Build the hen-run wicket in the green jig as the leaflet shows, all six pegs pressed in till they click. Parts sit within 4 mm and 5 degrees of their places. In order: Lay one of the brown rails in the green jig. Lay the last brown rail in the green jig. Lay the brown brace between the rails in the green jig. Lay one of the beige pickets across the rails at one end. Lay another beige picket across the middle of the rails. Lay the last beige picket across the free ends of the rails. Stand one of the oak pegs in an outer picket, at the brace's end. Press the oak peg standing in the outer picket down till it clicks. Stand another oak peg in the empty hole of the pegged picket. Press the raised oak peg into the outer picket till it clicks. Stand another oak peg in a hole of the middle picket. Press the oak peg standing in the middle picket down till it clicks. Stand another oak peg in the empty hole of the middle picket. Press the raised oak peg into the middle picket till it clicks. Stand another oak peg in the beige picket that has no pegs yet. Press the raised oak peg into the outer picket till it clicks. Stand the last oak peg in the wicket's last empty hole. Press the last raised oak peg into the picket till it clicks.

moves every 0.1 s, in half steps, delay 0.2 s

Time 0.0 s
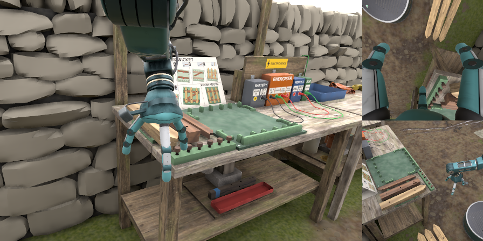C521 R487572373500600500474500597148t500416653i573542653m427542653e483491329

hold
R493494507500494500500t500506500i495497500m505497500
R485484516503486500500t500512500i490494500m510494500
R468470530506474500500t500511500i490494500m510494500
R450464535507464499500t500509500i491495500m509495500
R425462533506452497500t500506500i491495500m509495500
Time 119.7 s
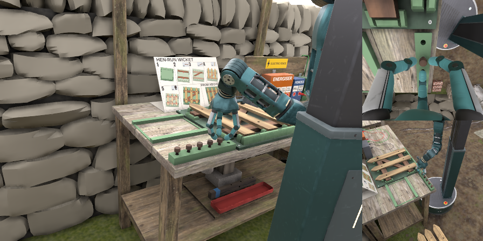C521 R536587443499600500502500400030t500477653i521512652m480512652e595554407

R500510500t500502499i499499499m502499499
Rt500504498i494497497m506497497
Rt500508496i489494494m510494494
Rt500511495i487492493m512493493
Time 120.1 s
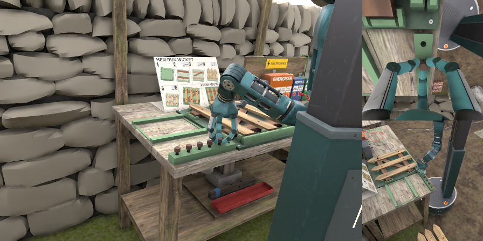C521 R536590443499600500502500400017t500484652i516509652m485508652e597554407

hold
Rt500509496
R500496500
R500482500
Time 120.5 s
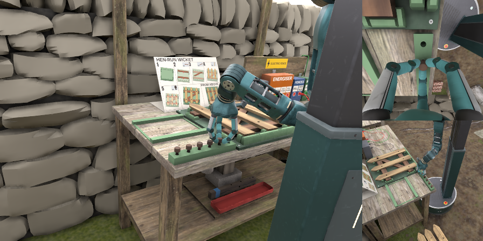C521 R536591443499600500502500400014t500485652i514508651m487508651e597554407

R501464501500502500500
R511442512499506501500
R523426528499510501500
R544428552499516501500
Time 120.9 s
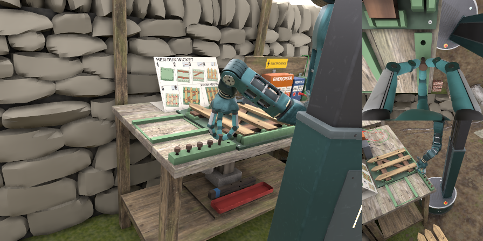C521 R537586443499600500501500400014t500485652i514508651m487508651e595554407

R565442571499522499500
R580464584500526497500
R587482592502526496500
R592494592502526496500
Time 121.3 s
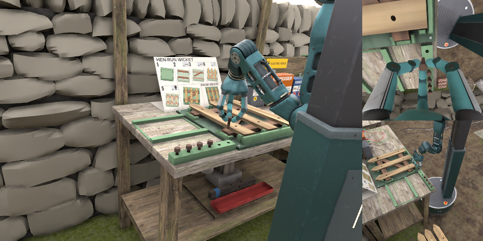C521 R547572454498600498488498401014t500485652i514508651m487508651e590555408

R594500591502524496500
R594502588503524497500
R595502586501524499500
R597502585501522499500
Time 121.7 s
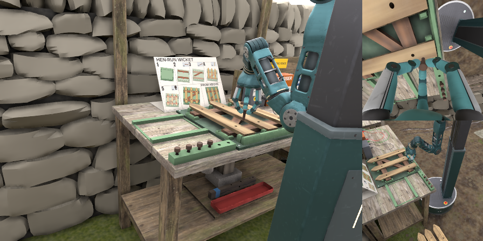C521 R565571472499600499471499404014t500485652i514508651m487508651e586555411

R600502585501522499500
R601504584501520499500
R601504581501520499500
R603508580501518499500
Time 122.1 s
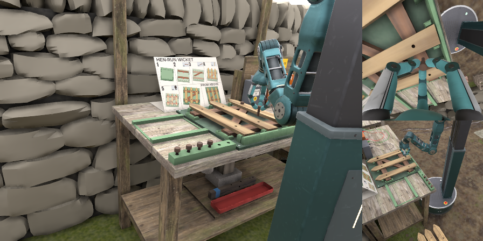C521 R585571489499600499456499410014t500485652i514508651m487508651e585554421

R601514575501516499500
R592522565501514499500m511494495
R576526553501512499500
R554526538501510499500
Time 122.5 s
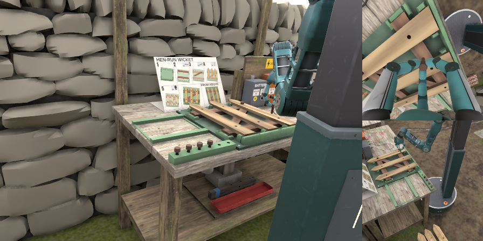C521 R606573505499600499445499416014t500485652i514508651m487508651e589551434

R533522524
R516514512
hold
hold
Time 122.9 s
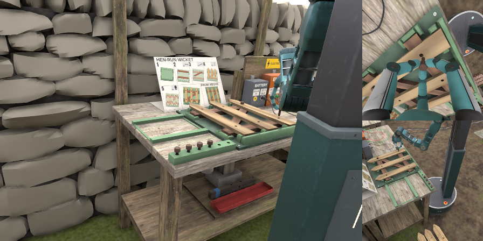C521 R616578511499600499441499419014t500485652i514508651m487508652e593549440

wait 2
R501504501
R503508506
R501516504
R501522501
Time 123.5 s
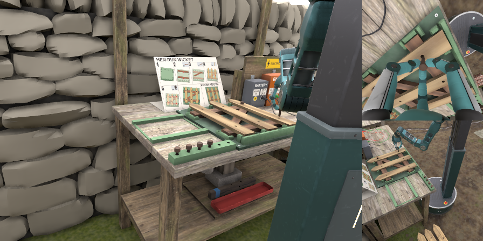C521 R617578512500600500441500419014t500485652i514508651m487508652e593549440

R499526499
R499524499
R500522500
R501522499t500507497i491494496m508496496
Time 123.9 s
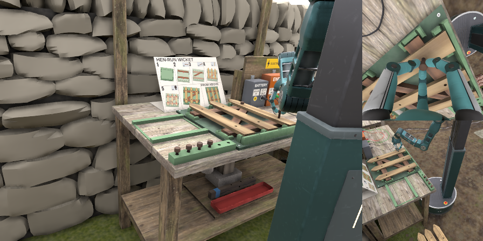C521 R617581512500600500441499419014t500485652i514508651m487508652e593550439

Rt500502499i497498499m503499499
R500508500500502500500t500499500i501500500m499500500
Rt500498500i501501500m499501500
Rt500498500i501501500m499501500
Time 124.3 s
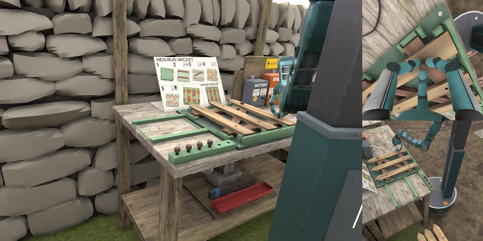C521 R617585512500600500441500419015t500485652i515508652m486508652e593550438

Rt500498500i502501500m498501500
Rt500498500i502501500m498501500
hold
Rt500498500m498501500
Rt500498500
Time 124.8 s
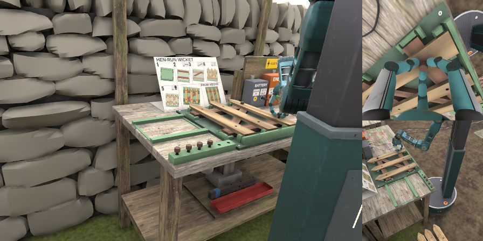C521 R617586512500600500440500420022t500482652i518510652m484509652e593550438

Rt500498500
hold
Rm499500501
R500498500
R501486499
R501476499501500499500t500502501i499499501m503499500
R500474500t500504501i497498501m505497500
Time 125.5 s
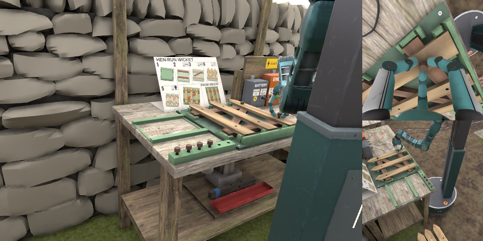C521 R617586512500600500440500420025t500479652i518510652m481511653e593550438

R499480499t500504500i496498500
R500488500t500501499i498499499m502499499
Rt500508496i491495495m509495495
Rt500502500i498499500m501499500
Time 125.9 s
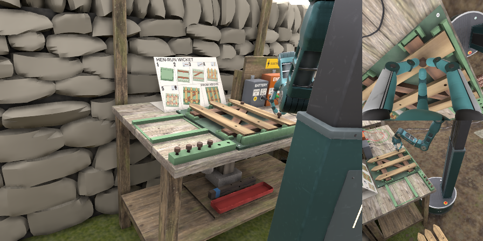C521 R617581512500600501440501420018t500483653i515509653m485508653e593550439

Rt500504499i495497498m506497498
Rt500512494i483490490m517490489
Rt500502501i499500501m501499501
Rt500499503i502501504m498501504
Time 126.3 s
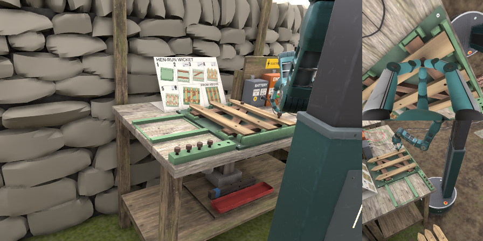C521 R617581512500600500440501420006t500488651i510506650m491505650e593550439

Rt500499503
Rt500503501i498499501m502499501
Rt500505500i496498500m504498500
Rt500505500i496497500m504498500
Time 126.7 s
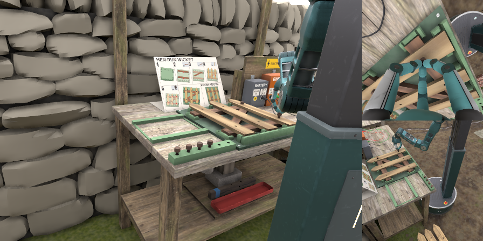C521 R617581512500600500440501420004t500490652i509505653m492505652e593550439

R500502500t500506497i492496496m508495496
R500510500t500505498i494497497m506496497
R499518499i494497497
R500526497t500505498
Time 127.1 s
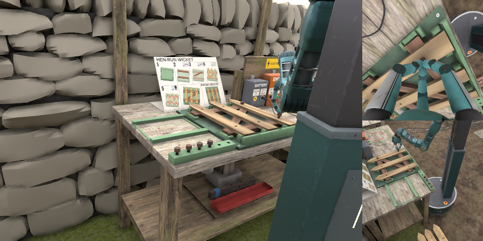C521 R617581512500600501440501420000t500492653i507504653m493504653e593550439

R499536499
R500540500
R500538500
R499532499
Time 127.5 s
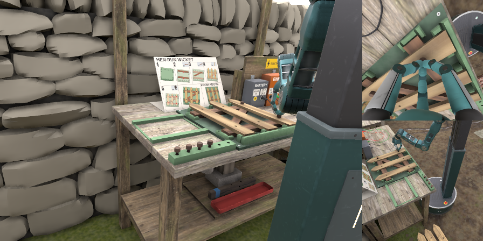C521 R617584512500600501440501420000t500492653i507504653m494504653e593550438

R500532500499500501500
R500532500
hold
R500528500t500504498i495497498m505497498
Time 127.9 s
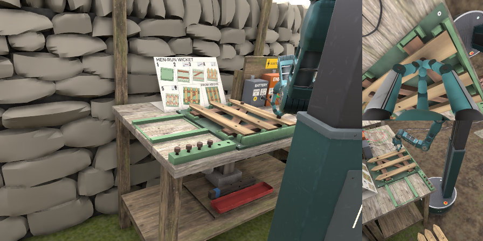C521 R617584512500600502440502420000t500493653i507504652m494504652e592550437

R500514500t500499499i499500499m500500499
R493496495497498500500t500490499i508504500m492505500
R467488479497490500500t500484499i513508500m486508500
R435482459500480500500
R408486438501472499500
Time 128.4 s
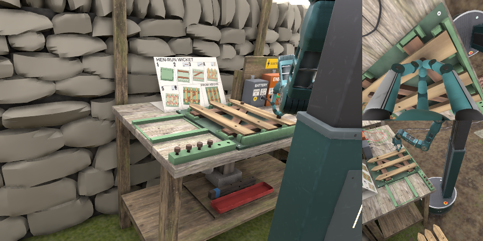C521 R616584512500600501441500419003t500489653i508505652m492505652e592550437

R396490427501468499500
R393496424500466500500t500500501
R394498426499466501500t500501500
R396500425499464501500
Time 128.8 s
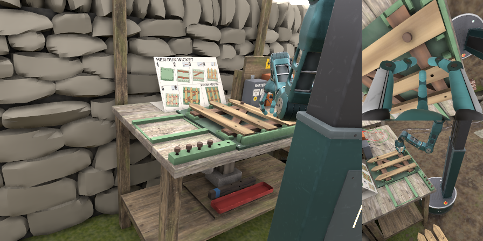C521 R600581501501600501456502410030t500476652i520511652m480512652e587554426

R396500419499462501500
R396500416499462501500
R398500415499460501500
R399500416497458503500
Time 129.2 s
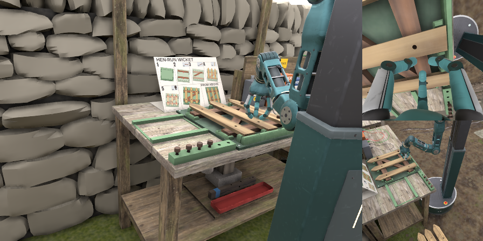C521 R578581485501600501480502402030t500477652i520512652m480512652e586555410

R400498415497458503500
R403498412497456503500
R404500409499456501500
R405502408500454503500
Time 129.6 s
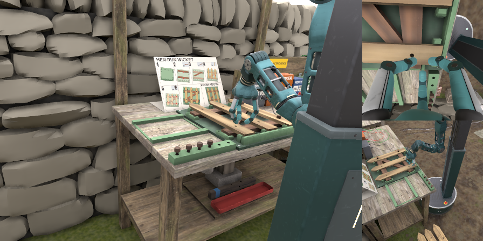C521 R558580468501600501508501400030t500477652i520512652m480512652e592554402

R408506408498456504500
R419512417497460503500
R431516430497468503500
R449516447499476501500
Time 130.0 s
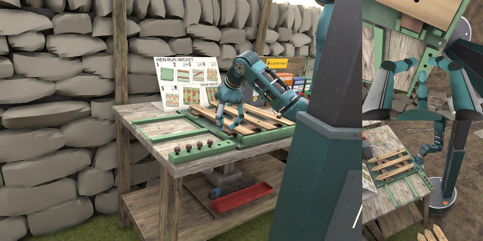C521 R541580452500600502536501407030t500477652i520512652m480512652e597554404

R465514464499484501500
R482508481
hold
hold
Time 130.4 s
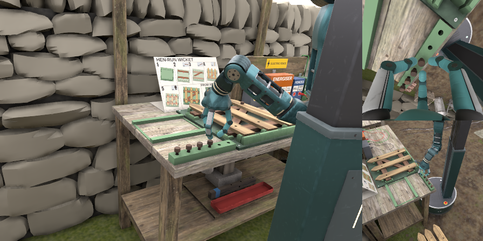C521 R529583438500600501555501416030t500477652i520512652m480512652e596554408

hold
hold
R496506501
R496514501499500499500
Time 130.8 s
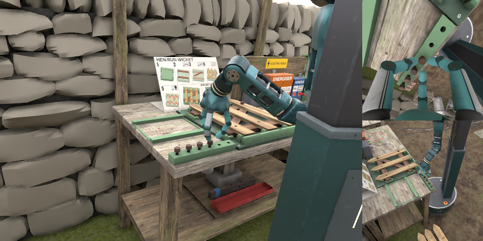C521 R527584437499600501556501417030t500477652i520512652m480512652e596554408

R496522501
R497526500t500502500i498499500m502499500
R500524500t500508500i493496500m507496500
R501518499t500511500i490494500m510494500
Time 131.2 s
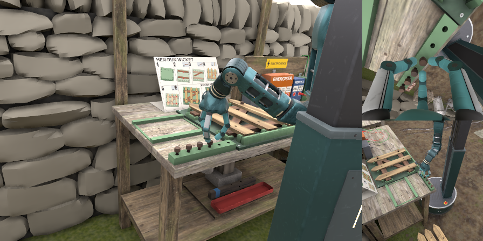C521 R527587437500600500556500417030t500477652i520512652m480512652e596554408

R500510500t500502500i497498499m503498499
Rt500504498i493496496m507496496
Rt500508495i488493493m512493493
Rt500510495i487493493m513492493
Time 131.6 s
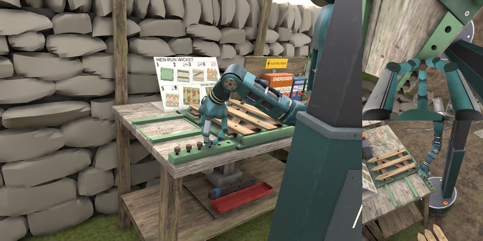C521 R527590437500600500556500417017t500484653i515508653m485509653e597554408

hold
hold
R500480500
R500460503
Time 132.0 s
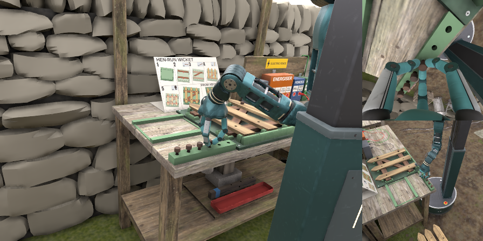C521 R527590437500600500556500417014t500485651i513508652m486508652e597554408

R502436517499504501500
R507424540497512503500
R511428577499520501500
R515446605501524499500
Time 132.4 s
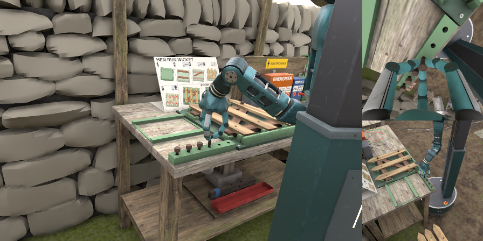C521 R527583438500600500555500417014t500485651i513508652m486508652e594555408

R520468625500526497500
R525486631500524497500
R529498636503524497500
R531502634503524497500
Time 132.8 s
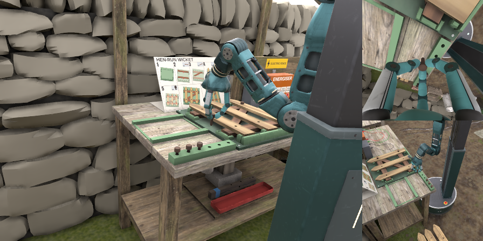C521 R530572457499600499541500409014t500485651i513508652m486508652e581555414

R532502633501522499500
R532502633501520499500
R534502632503520500500
R537500632503520500500
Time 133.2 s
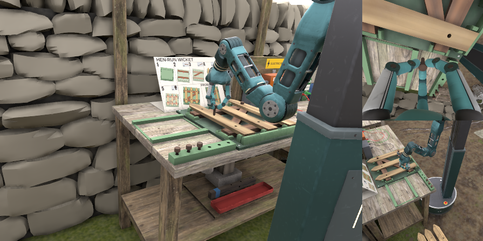C521 R536571485500600499526499403014t500485651i513508652m486508652e574552427

R538500631503520500500
R540502629501518499500
R542506629501518499500
R543512626503518500500
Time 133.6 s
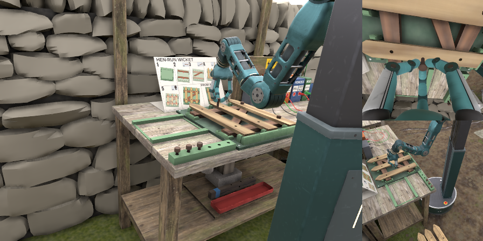C521 R544571512500600499512499401014t500485651i513508652m486508652e571547443

R539520611503516500500
R533526589503512500500
R524528562503508500500
R515524540501506501500i489493494m511492494
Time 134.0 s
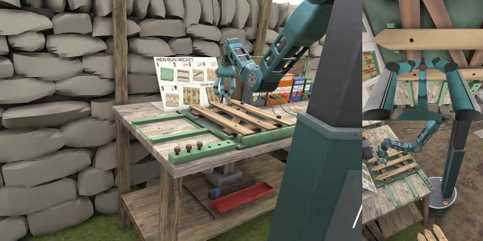C521 R552573534500600499501499400014t500485651i513508652m486508652e571537460

R506516519i489493494m511492494
Ri489493494m511492494
Ri489493494m511492494
Ri489493494m511492494
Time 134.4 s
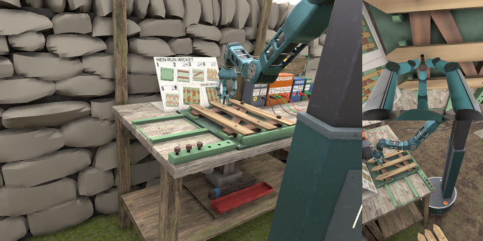C521 R557577546499600499495499400014t500485651i513508652m486508652e572532467

Ri489493494m511492494
Ri489492494m511492494
Ri489492494m511492494
Ri489492494m511492494
Ri489492494m511492494
R501504501i489492494m511491494
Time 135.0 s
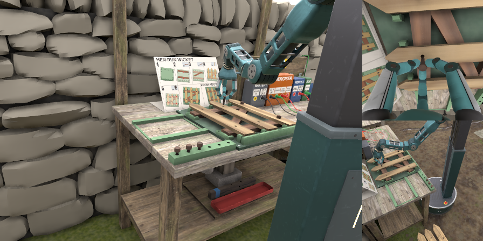C521 R557578546499600499495499400014t500485651i513508652m486508652e572532466

R501508504i489492494m511491494
R501514504i489492494m511491494
R501522501i489492494m511491493
R501526499i489492494m511491493
R500526497i489492494m511491493
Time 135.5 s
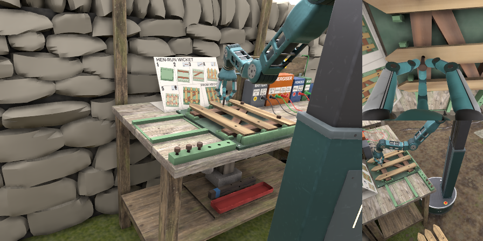C521 R557579547499600499495499400014t500485651i513508652m486508652e572532466

R499522499i489492494m511491494
R500520500t500507497i492494496m508493496
R500518500t500502499i497498499m503498499
Rt500499500i501500500m499500500
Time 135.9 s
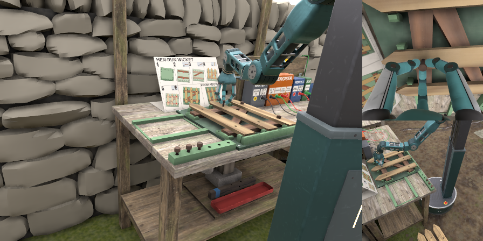C521 R557584547499600500495500400014t500485651i513508652m486508652e572533466

Rt500499500i501501500
Rt500498500i501501500m499501500
Rt500497500i502501500m498501500
hold
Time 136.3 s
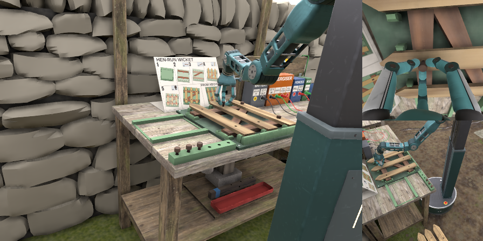C521 R557586547499600499495499400018t500484652i515509652m484509652e572533466

hold
Rt500499500i502501500
Rt500498500m499501500
Rt500498501
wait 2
R501486499501500499500
R500474500t500503500i498499500m502499500
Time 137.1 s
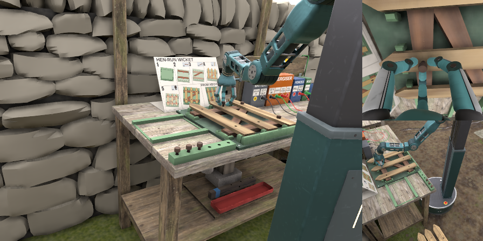C521 R557586547499600499495499400025t500479652i518510652m482510652e572533466

R500472500t500505500i496498500m504498500
R500478500t500505500
R500488500t500504500i496498500m504498500
Rt500508497i491495496m509495496
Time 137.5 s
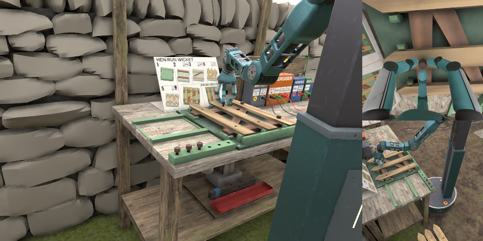C521 R557582547500600500495500400021t500481653i517510652m483510652e572533466

Rt500501500i499499500m501499500
Rt500504501i498499501m503498501
Rt500502501i499500502
Rt500505500i497498501m503498501
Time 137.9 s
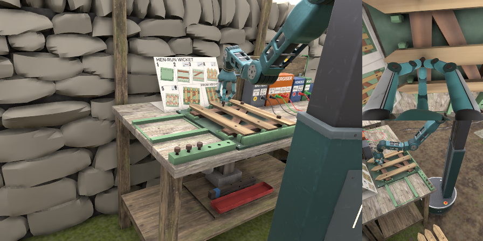C521 R557581547500600500495500400007t500488651i510506650m490506651e572533466

Rt500505500i496498500m505497500
Rt500505500i495497500m505497500
Rt500504500i495497500m505497499
R500506500t500505498i494497497m506496497
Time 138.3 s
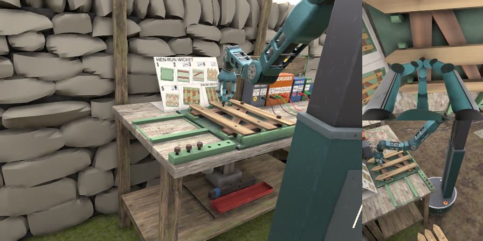C521 R557580547500600500495500400002t500492653i509505653m491505653e572533466

R500514500t500506497i494496496m507496496
R500524500m507496496
R500534497
R502542496
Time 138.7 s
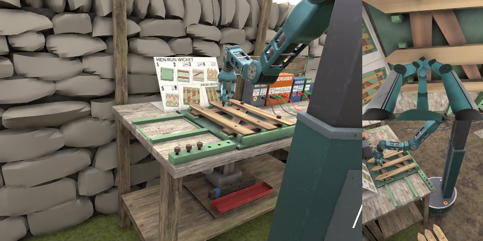C521 R557580547500600501495501400000t500493653i508504653m492504654e572533466

R502550496i493496497
R500544500
R501532501
Rt500518490i478487485m523487484
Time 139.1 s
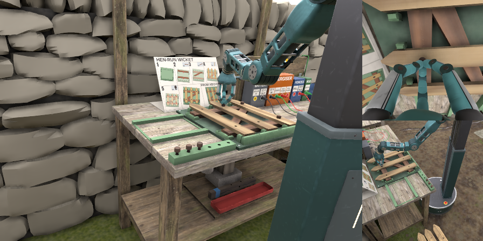C521 R557584546500600501495501400000t500494653i508505653m492505653e572533465

Rt500530479i464479468m537479467
Rt500535471i458476455m543475454
R503520503499500499500t500530475i463478461m539478460
R504502499t500512489i480488482m521488482
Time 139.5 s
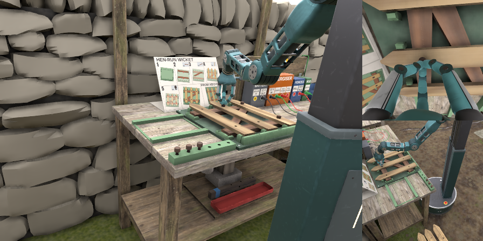C521 R557584546499600501495501400000t500496652i506504652m493504653e572533465

R494490481499498499500t500490498i505503497m496503497
R475482449499492499500t500482501i514508501m486508501
R454482412500486500500i514508502m486508502
R446488384500484500500
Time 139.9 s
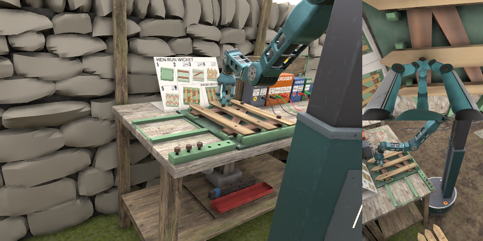C521 R556584545500600500495500400000t500493650i506504650m494504651e572535464

R443494376500482500500
R446500376499482499500
R449504376499480499500
R450502372497480500500
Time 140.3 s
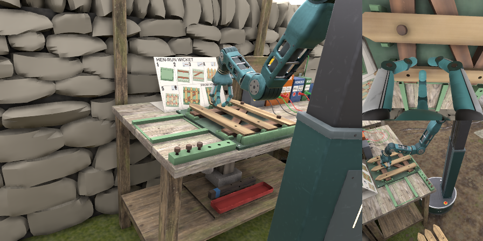C521 R546581524500600501506501400029t500477652i520511652m480511653e571544448

R452500370499480501500
R453500369499480501500
R456500369497478500500
R458498371497478500500
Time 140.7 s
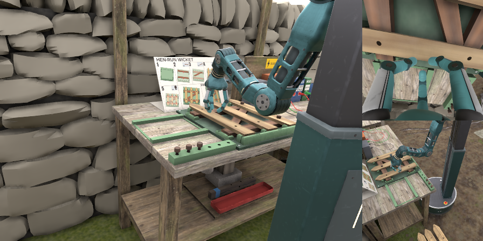C521 R536581499500600501520501402030t500477652i520512652m480512653e573551431

R460498371499476501500
R462498369499476501500
R463500368497474500500
R465502367497474500500
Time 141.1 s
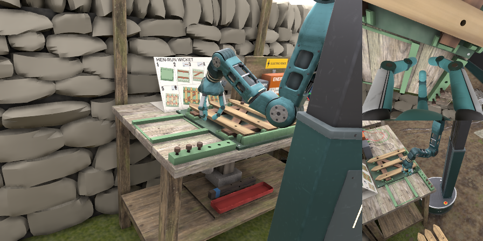C521 R527580472500600501535501406030t500477652i520512652m480512653e578554417

R470508376499476501500
R474514391499478501500
R481518414497482500500
R486518440497488500500
